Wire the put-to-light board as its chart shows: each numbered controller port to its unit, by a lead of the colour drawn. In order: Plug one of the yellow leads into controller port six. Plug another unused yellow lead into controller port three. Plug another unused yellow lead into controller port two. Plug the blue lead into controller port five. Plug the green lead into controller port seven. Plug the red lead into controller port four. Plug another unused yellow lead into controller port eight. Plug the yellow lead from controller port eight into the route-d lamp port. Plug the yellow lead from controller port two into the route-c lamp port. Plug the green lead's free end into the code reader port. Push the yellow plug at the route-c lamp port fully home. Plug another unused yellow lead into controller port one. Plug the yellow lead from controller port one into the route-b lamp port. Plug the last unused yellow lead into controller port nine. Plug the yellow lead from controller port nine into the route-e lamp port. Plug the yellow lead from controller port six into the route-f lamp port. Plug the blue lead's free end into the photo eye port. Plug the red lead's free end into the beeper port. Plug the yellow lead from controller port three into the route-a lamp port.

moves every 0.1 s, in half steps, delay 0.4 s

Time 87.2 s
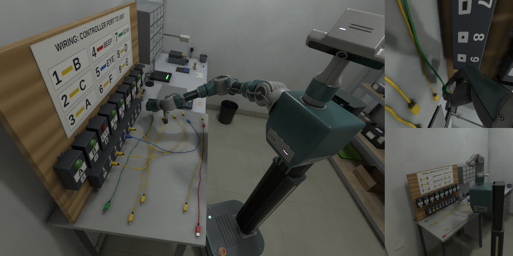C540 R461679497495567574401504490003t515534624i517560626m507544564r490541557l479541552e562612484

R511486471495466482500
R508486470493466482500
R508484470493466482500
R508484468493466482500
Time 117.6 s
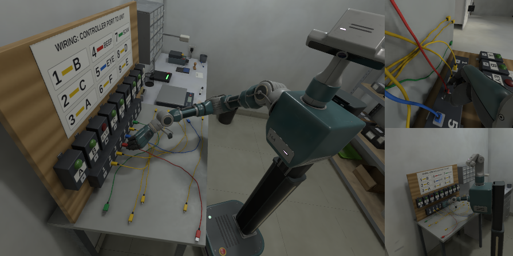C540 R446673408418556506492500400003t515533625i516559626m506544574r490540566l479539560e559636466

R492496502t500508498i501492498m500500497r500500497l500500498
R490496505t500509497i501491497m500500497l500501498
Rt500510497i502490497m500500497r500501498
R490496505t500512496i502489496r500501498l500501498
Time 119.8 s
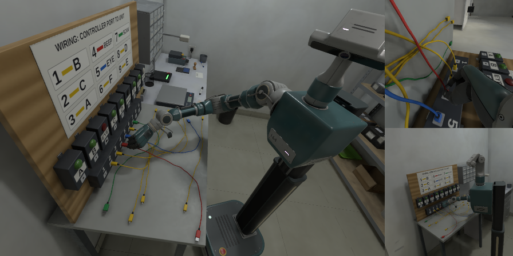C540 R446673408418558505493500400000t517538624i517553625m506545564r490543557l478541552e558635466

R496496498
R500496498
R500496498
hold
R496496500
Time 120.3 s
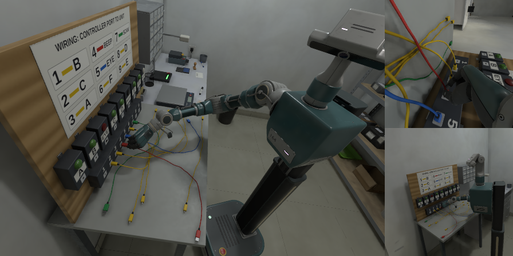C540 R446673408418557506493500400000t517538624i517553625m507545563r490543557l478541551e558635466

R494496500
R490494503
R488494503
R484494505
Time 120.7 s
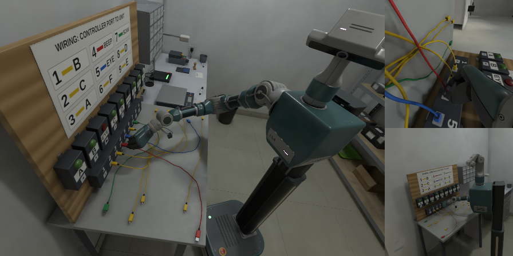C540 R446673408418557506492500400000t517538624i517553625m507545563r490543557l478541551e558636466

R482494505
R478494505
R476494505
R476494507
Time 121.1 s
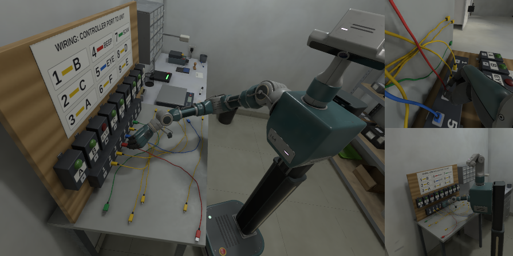C540 R446673407418557506493500400000t517538624i517553625m507545563r490543557l478541551e558635466

hold
hold
hold
R492496500500502502500t501525489i504476488
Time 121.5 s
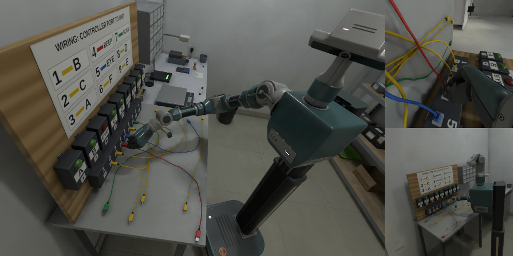C540 R445672408418557506493500400000t517538624i518553625m507545563r490543557l478541551e557635465

R502498500500500500500t499511495i501491495m500499504r500500502l500500502
R502498498t498494500i498508500m500498508r500498506l501497505
Rt498488500i498514500m499499506r500497508l501498505
R502496498t498486501i498516501r500498506
R504494498t498487501i498513501m500500502r500499503l500500502
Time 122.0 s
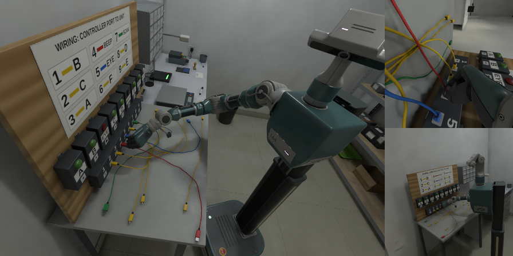C540 R445672408418558506493500400000t517538624i517554625m507545564r490543557l478541552e557635466

R516482497t500496500i500504500m500500502r500500502l500500502
R528466497i500499500m500500502
R542452492496500494500t500502500m500500502l501500502e519488523
R545446486491500486500m500500502e515488521
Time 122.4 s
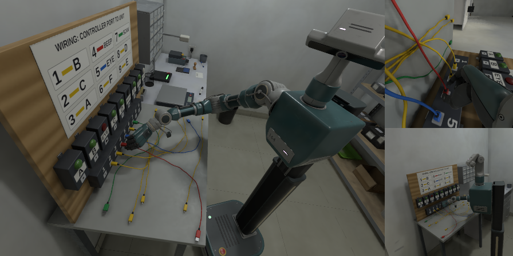C540 R445672408418558506493500400017t515525624i515569625m506544570r490540565l478539557e557635466

R537460480487502479500t500501500m500500502e503490510
R525480475482506471500
R514492471480506465500
R513496473480504465500
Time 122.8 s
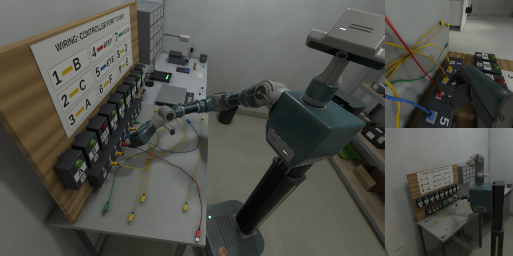C540 R452664407421561504493497400016t515525624i515569625m506543573r490540566l479539559e561633470

R511494477482502465500
R513496479482502465500
R511496479482500463500
R509498479484500463500
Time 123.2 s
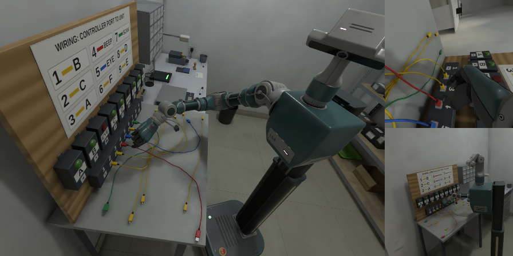C540 R456662401436577497488486402016t515525624i515569625m506543574r490540566l479539559e557632469

R509496478486500463500
R509496478488500463500
R509496479488500463500
R509498479488502461500
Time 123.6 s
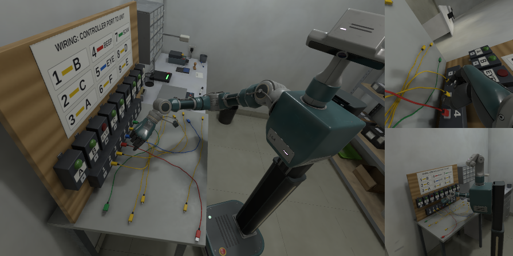C540 R458662397455589488483479404016t515525624i515569625m506543574r490540566l479539559e554632466

R509500479490502460500
R511500477490502460500
R511500475492502462500
R511500473492504462500
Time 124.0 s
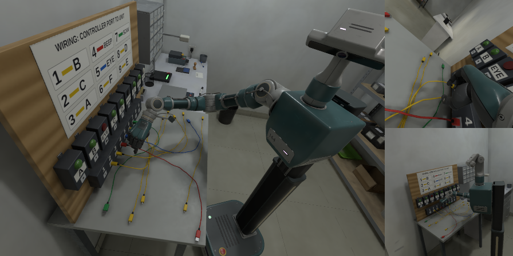C540 R461662392484596479476475406016t515525624i515569625m506543574r490540566l479539559e546631460

R512502471494508462500
R514504469496510462500
R514504465500514464500
R516506461502520466500
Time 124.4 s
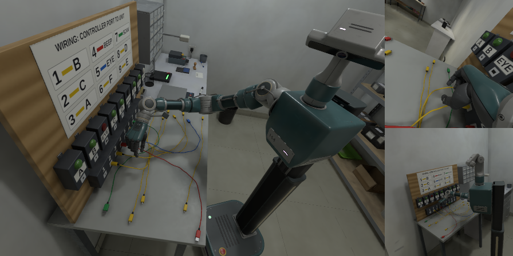C540 R464662387510596473468477408016t515525624i515569625m506543574r490540566l479539559e539631454

R518508461505528472500
R522508459505532480500
R522508461507536490500
R522508463508538496500
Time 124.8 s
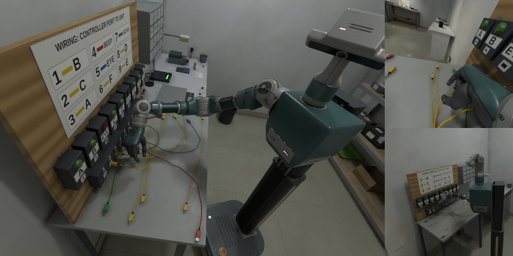C540 R467663380531590469454486413016t515525624i515569625m506543574r490540566l479539559e536631448

R520510465508540502500
R518510467508540506500
R518510467507540510500
R518508469503538510500
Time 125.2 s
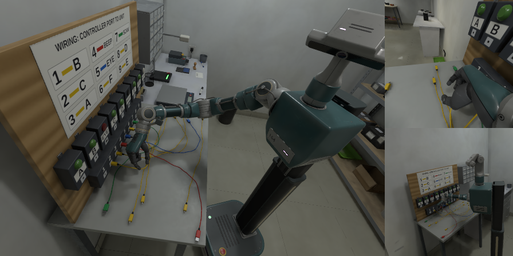C540 R471665372532588465433495426016t515525624i515569625m506543574r490540566l479539559e540634450

R520510467501538510500
R518510467501540510500
R520510467499540510500
R520510467494540508500
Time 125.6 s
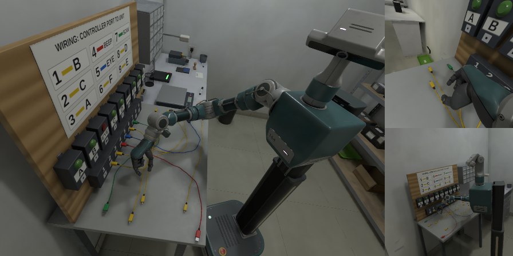C540 R473668366517591462415494447016t515525624i515569625m506543574r490540566l479539559e546638453

R520510465490538505500
R520510463486536501500
R520514465484534495500
R516518471481530489500
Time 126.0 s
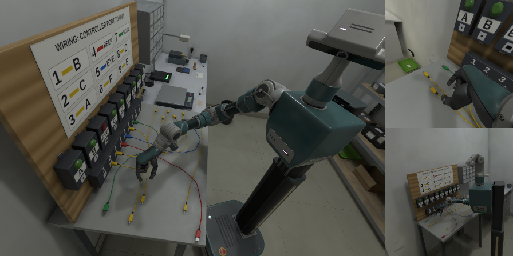C540 R477670359501591458405488472016t515525624i515569625m506543574r490540566l479539559e554647448

R511522481481522485500
R506524492483516487500
R502516498
R502506500498504498500
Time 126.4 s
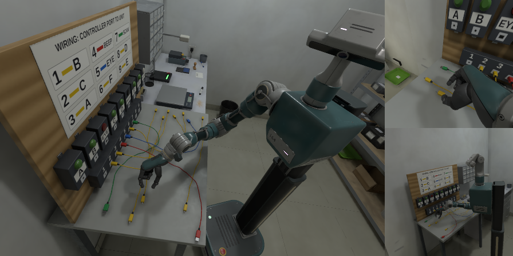C540 R480672352493585448401490497016t515525624i515569625m506543574r490540566l479539559e564656437

hold
hold
R502504498498502498500
R502508500496504496500
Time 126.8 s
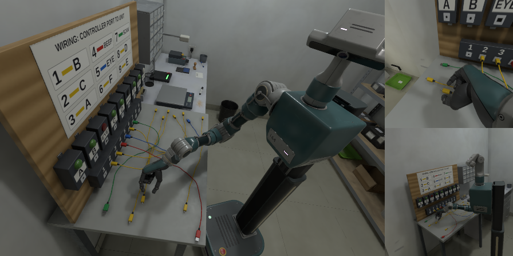C540 R480676351494582442400496505016t515525624i515569625m506543574r490540566l479539559e567658434

R502508500496504496500
R502504500496502498500
hold
hold
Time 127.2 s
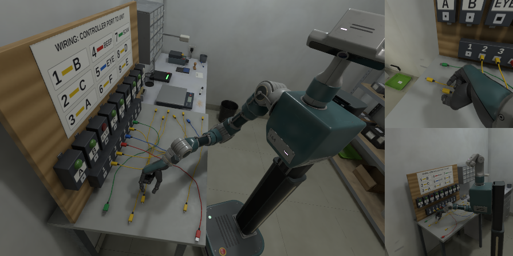C540 R480677351494581441400498507016t515525624i515569625m506543574r490540566l479539559e568658434

R502500498
hold
hold
hold
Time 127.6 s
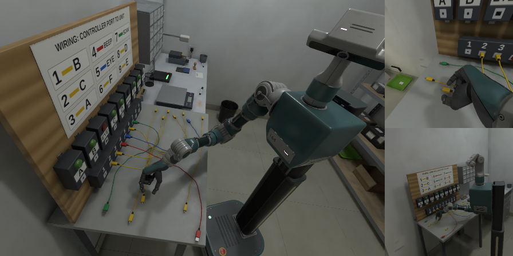C540 R480677351494580440400499508016t515525624i515569625m506543574r490540566l479539559e569659433

R492510498500498498500
R482522497500496498500
R474534495500494500500
R476536493500494500500
R484534495500494500500
R494528496
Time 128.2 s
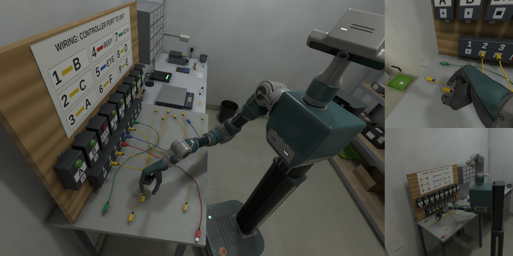C540 R479679351495580440400499507016t515525624i515569625m506543574r490540566l479539559e567658433

R500520498
R502512498
R502506500
R502502500
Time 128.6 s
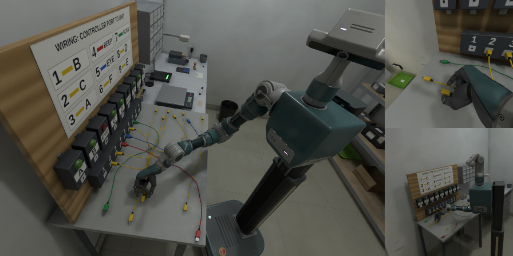C540 R475685350498580440400500503016t515525624i515569625m506543574r490540566l479539559e564657432

hold
R502500500
hold
hold
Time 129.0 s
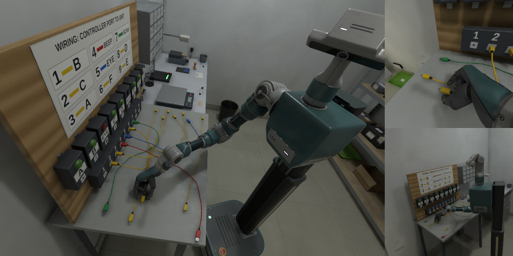C540 R475689350498580440400500502016t515525624i515569625m506543574r490540566l479539559e565658432

hold
Rt500504500i500495500
hold
Ri500495500
Rt500503500i500494500
Rt500503500i500495500
Rt500503500i501494500
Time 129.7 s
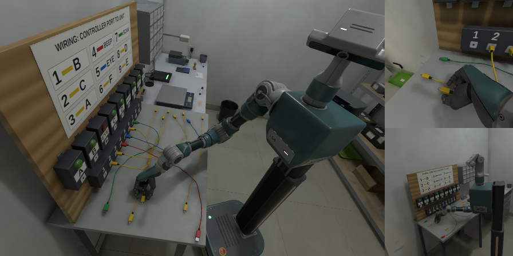C540 R475689350498580440400500503011t515528624i515565626m506543574r490540566l479539559e565658432

Rt500503500i501494500
R502500498t500503500i501494500
Rt500502500i500496499
Rt501508498i501492497m500500498r500500498l500500499
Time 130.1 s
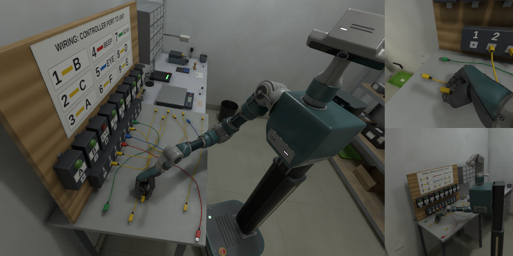C540 R475689350498580440400500503006t515531624i515560626m506543574r490540566l479539559e565658432

Rt501513496i502488495m500500497r500500497l500500497
Rt501514495i502487494m500500497l501500497
Rt501515495i502485494m500500497r500500497
Rm500500497r500500497l501501498
R502490500m500500497l500500498
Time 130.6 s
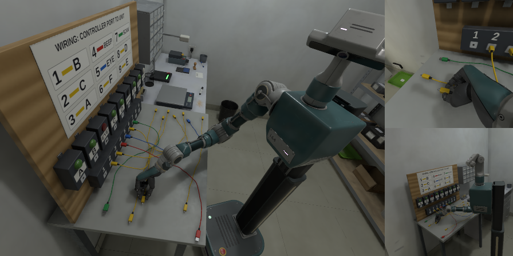C540 R475689350498580440400500503003t515532624i516557626m506544573r490540565l479539559e565658432

R502476500m500500497r500500497l500500498
R500458506500504500500m500500497l500500498
R501444516500508500500t502515496m500500497r500501497l500501498
R500438536500518498500
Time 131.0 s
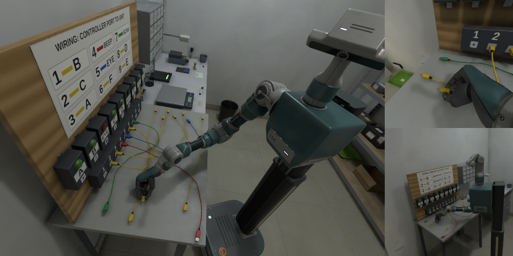C540 R475689350498580440400500503002t515533624i516556625m506544570r490540562l479539556e565658432

R497438560502528496500m500500497r500501498l500501498
R496448578504534494500
R493462589504536494500m500501498r500501498l500501499
R491476593504536492500e509496524
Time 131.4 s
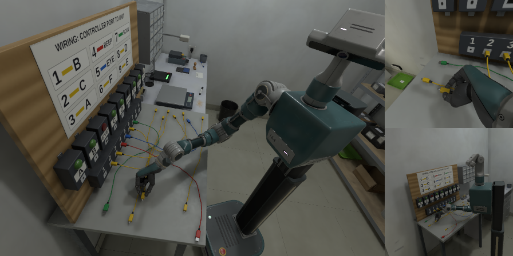C540 R474680352496580440400500506002t515533624i516556625m507544566r490540559l479540553e565657433

R489484597505536490500
R489486597505536490500r499501499
R489490597505534490500
R491490597507534490500
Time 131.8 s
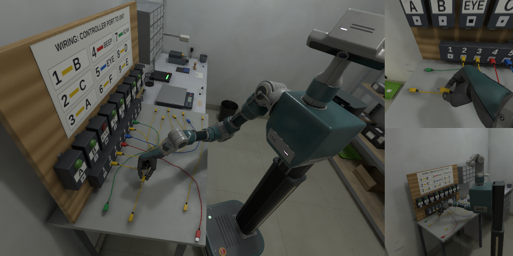C540 R473671366487581442404503527002t515533624i516556625m507544564r490541557l478541551e567658436

R489488599508534492500
R491488597508536494500e497492520
R491490597508538496500e497492520
R491490595508538500500e501494516
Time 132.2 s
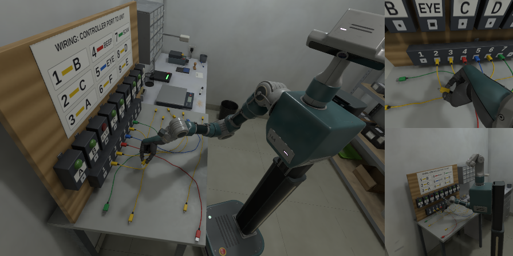C540 R469669389478584450416509553003t515533624i516556625m507545563r490542556l478541551e569656441

R493490593506538502500e503496510
R495490588506538504500e504498508
R495492588506538506500e504498506
R495492586506538508500e504498504
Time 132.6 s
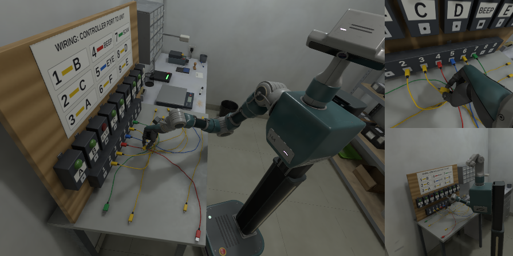C540 R467667410470587461432510573003t515533624i516556625m507545563r489542556l478541551e569655444

R494494584504538508500e502500502
R494494582503538510500
R494494580503538510500
R494496580503538510500e492498500
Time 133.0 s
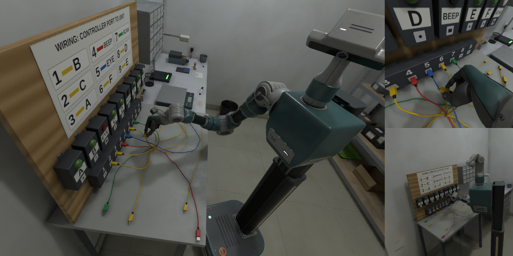C540 R465665429459587474454505589003t515533624i516556625m507545563r489542556l478541551e570655446

R494500580502538508500e488496501
R492510583502538508500e486496499
R490520579502536506500e480496493
R479526563502530504500e472494491
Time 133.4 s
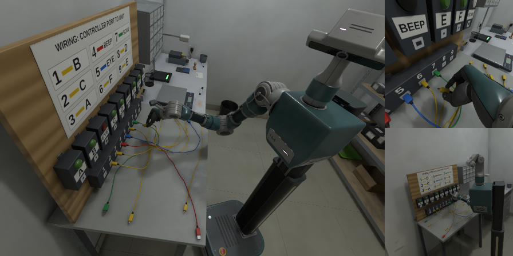C540 R463664447448585487479502598003t515533624i516556625m507545563r489542556l478541551e569655445

R468526540500520502500e463490490
R463520520500510502500
R470512508
R482506501
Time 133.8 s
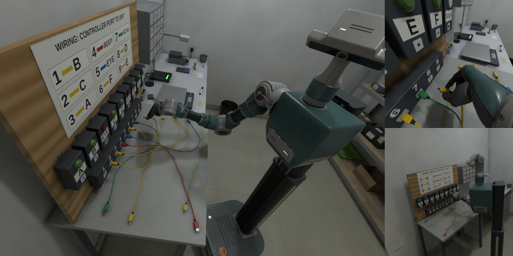C540 R460667464443582502504500600003t515533624i516556625m507545563r489542556l478541551e565654444

R490502499
R494500498
hold
R500500500
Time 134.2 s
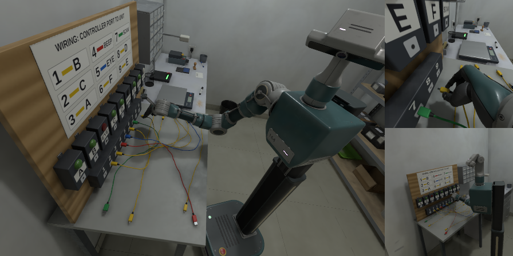C540 R453672468443582506511500599003t515533624i516556625m507545563r489542556l478541551e560652442

Rt501515495i502486495r500501500
hold
R502498498
hold
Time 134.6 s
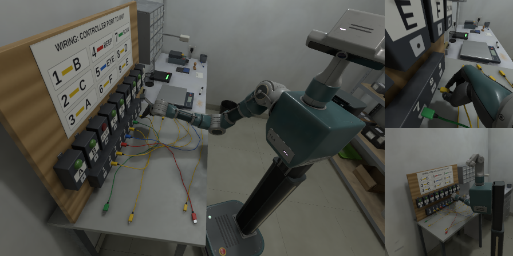C540 R452672468443582506511500599003t515533624i516556625m507545563r489542556l478541551e559652442

R502498498
hold
R498498500
R494498500
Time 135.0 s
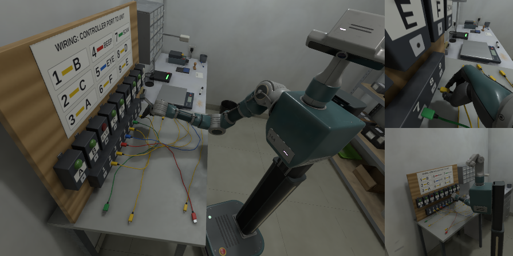C540 R451672468443582506511500599003t515533624i516557626m507545563r490543556l478541551e558652442

R488498501
R486496501
R488496499
R494498498
R496498498
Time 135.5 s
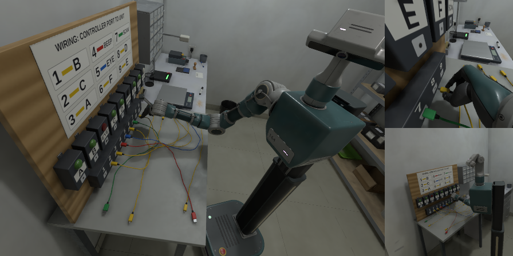C540 R450672468443582506511500599003t515533624i516557626m507545563r490543556l478541551e557651442

R496498498
R496500498
hold
hold
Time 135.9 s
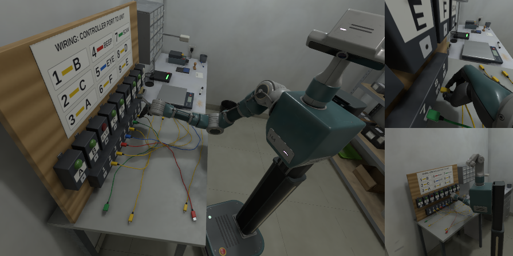C540 R448672468443582506511500599002t514534624i516557626m507545563r490543556l478541551e555651441

hold
hold
Rt504514496
R498498496t505519493i504480492
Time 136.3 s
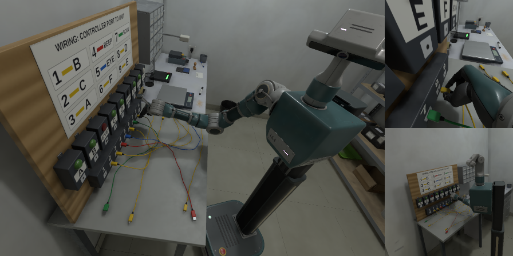C540 R448672468443582506511500599002t514534624i516557626m507545563r490543556l478541551e555650441

R496498496t505523491i504476489
R494500494t505524491i504475489
R494500494t505522491i499474488
R494502492t507522491i501475488
Ri504475489
hold
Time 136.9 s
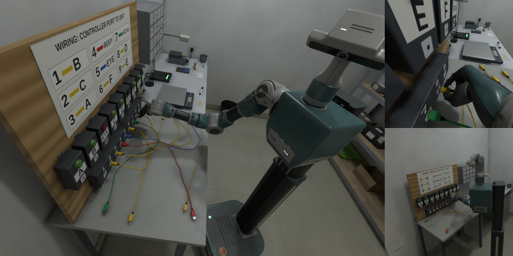C540 R448672468443582506511500599001t513535623i521557626m507545563r490543556l478541551e555650441

hold
R496502496500498500500t509522491
hold
Rt509526489i506471486
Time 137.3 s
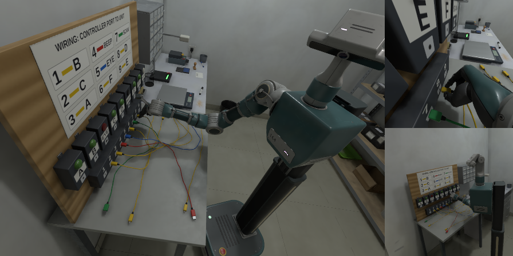C540 R447672468443582506511500599001t513535623i517558626m507545563r490543556l478541551e554650440

R494502496t508529487i507468484
R492502494i507468483
R490502495t508530486
R490504495
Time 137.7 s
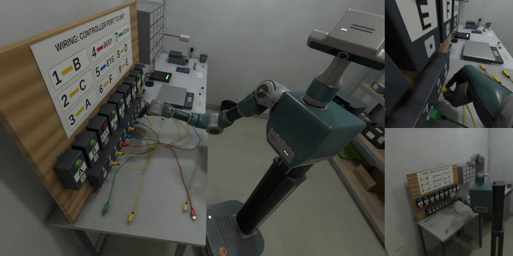C540 R447672468443582506510500599001t514535623i516558626m507545563r490543556l478541551e554650440

hold
hold
hold
R490502495
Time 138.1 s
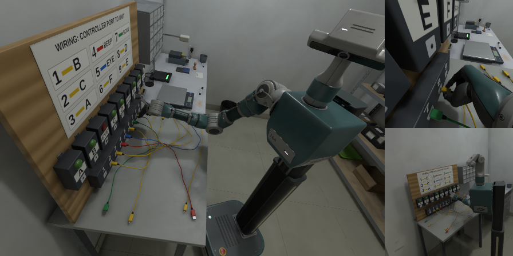C540 R447672468444582506511500599001t514535623i516558626m507545563r490543556l478541551e553650440

R488504495
R486504495
R486504495
hold
R486504495t505529487i507467482
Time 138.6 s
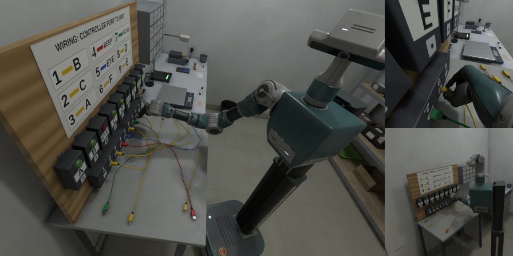C540 R446672468444582506511500599001t514535623i516558626m507545563r490543556l478541551e553650440

hold
hold
hold
hold
